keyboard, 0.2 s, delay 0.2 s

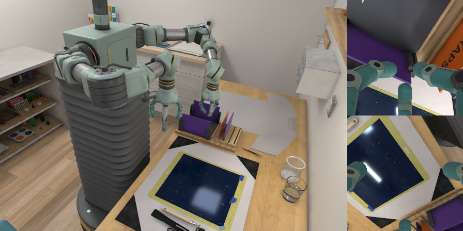R -5 537 773, 0 100 0, 4 0 100, 99, tips 0 -58 147, 50 28 147, -50 29 147. L 228 690 1078, 0 100 1, 84 0 55, 23, tips 0 20 146, 17 -10 146, -17 -10 146. Base. Camera 1616, 3 56 83, 100 -5 0

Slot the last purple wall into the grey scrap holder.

L> d31 w1 e15
